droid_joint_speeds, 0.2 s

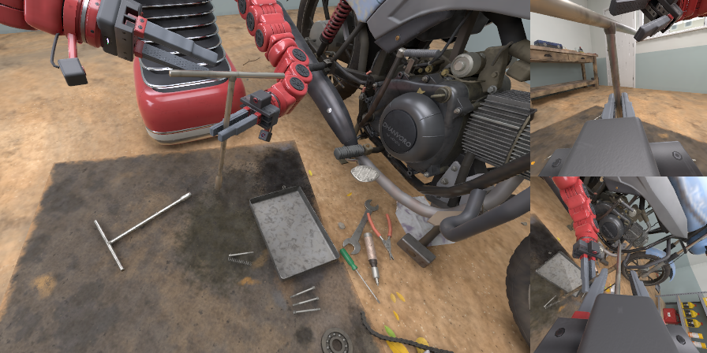R joints 38 27 -17 5 58 -29 -130, 745 -25 596, 20 88 -43, 65 21 73, 40. L joints 11 17 -2 4 103 -24 -112, 766 -16 474, 51 -85 13, -86 -51 5, 10. Torso joints 199. Camera 1141 -82 794, -59 26 -77, 35 93 4

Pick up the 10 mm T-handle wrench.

[0.40, -0.06, -0.13, 0.12, -0.13, -0.11, 0.49, 0.50, -0.03, -0.07, 0.04, 0.11, -0.15, 0.03, 0.21, 1.00, 0.002]
